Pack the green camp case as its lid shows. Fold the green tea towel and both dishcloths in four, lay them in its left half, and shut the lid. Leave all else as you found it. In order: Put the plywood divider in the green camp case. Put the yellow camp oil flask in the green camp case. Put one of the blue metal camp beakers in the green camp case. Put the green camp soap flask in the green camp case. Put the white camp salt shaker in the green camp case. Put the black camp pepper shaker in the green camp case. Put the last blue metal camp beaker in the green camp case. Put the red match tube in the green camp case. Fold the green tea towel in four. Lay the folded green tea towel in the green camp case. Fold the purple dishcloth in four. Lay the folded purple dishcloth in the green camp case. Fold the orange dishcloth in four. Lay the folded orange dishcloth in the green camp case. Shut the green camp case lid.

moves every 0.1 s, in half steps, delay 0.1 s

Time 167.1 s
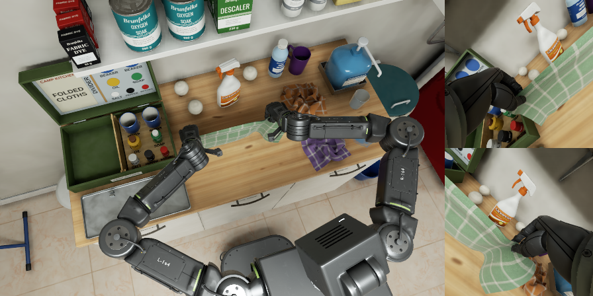C569 R545749377494598516463483591000t512534605i520544606m501543606r489538603l477540592e632704339 L478749356496599516520517404000t514464603i517451605m504453604r489456603l477455592e439704266

hold
hold
hold
hold
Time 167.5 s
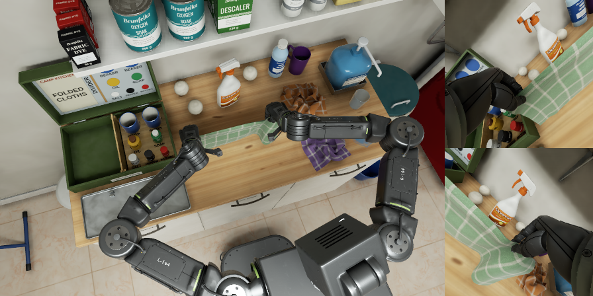C569 R545749377493598516463483591000t512534605i520544606m501543606r489538603l477540592e632704339 L478749356496599516520517404000t514464603i517451605m504453604r489456603l477455592e439704266

hold
hold
hold
hold
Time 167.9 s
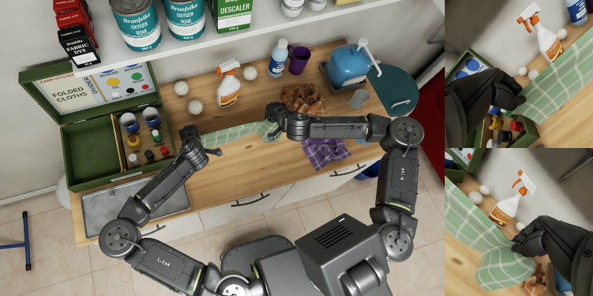C569 R545749377493598516463483591000t512534605i520544606m501543606r489538603l477540592e632704339 L478749356496599516520517404000t514464603i517451605m504453604r489456603l477455592e439704266

hold
hold
hold
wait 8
R500496506 L498496507
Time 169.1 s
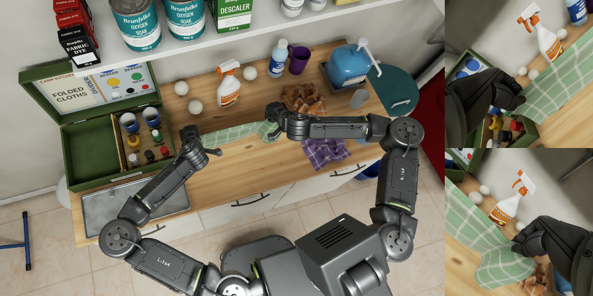C569 R545749377493598516463483591000t512534605i520544606m501543606r489538603l477540592e632704339 L478749356496599516520517404000t514464603i517451605m504453604r489456603l477455592e439704266

R497492518 L495492518
R493490530 L493488530
R492488539 L492488539
R491488543 L491486543503498501500
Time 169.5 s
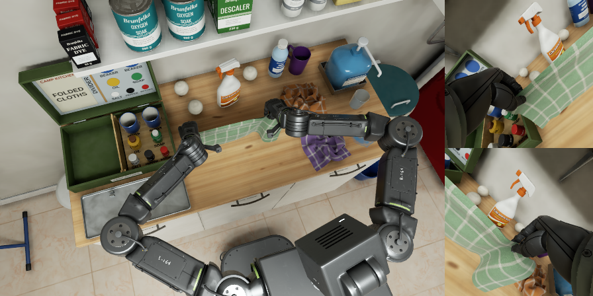C569 R544748381494599516464483592000t512534605i520544606m501543606r489538603l477540592e631704339 L477748360496599516520516403000t514464603i517451605m504453604r489456603l477455592e439703267

R491488543 L489488544
R489490544 L489490544
R489494544e475496506 L489492544502500499500e518494530
R490498545 L490496545
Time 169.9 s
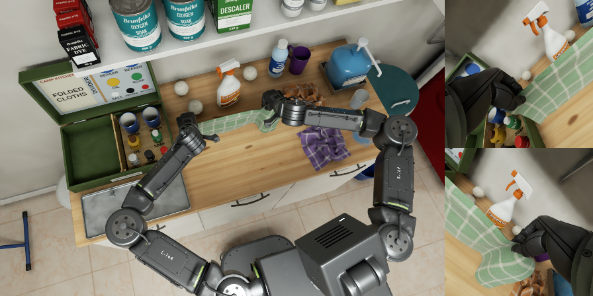C569 R542746389494599516463483592000t512534605i520544606m501543606r489538603l477540592e628703340 L475746368496599517521517404000t514464603i517451605m504453604r489456603l477455592e442703272

R490502545 L490500545
R491508543 L489508544
R492516540 L488514542
R494526532 L492524532
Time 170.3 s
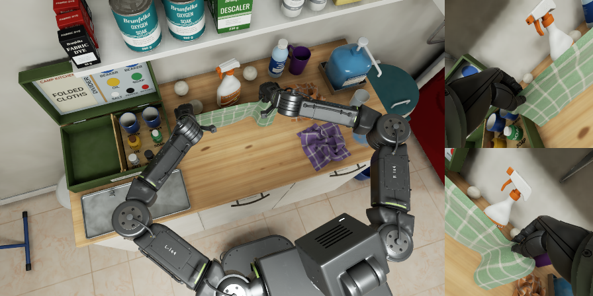C569 R540747397494599516464483592000t512534605i520544606m501543606r489538603l477540592e623704341 L473747376496598517521517404000t514464603i517451605m504453604r489456603l477455592e445703277

R496534520 L494534521
R500542506 L500540506
R504542492 L502542493
R508538479500498500500 L508536479500500500500
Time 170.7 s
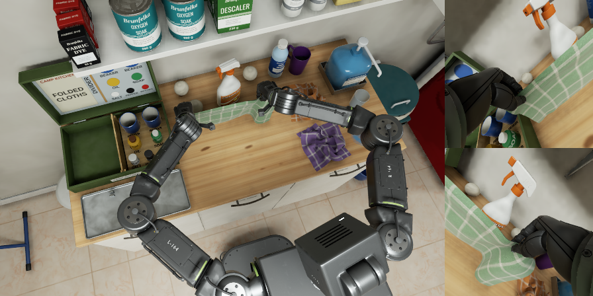C569 R539753401494599516464483592000t512534605i520544606m501543606r489538603l477540592e620707342 L472753380496598517521518404000t514464603i517451605m504453604r489456603l477455592e447706281

R510530467e513506500 L510530467
R512522458e518504496 L512522458498500501500e487506481
R515514455497500499500 L512516454497500499500e486500482
R514510453 L512510452
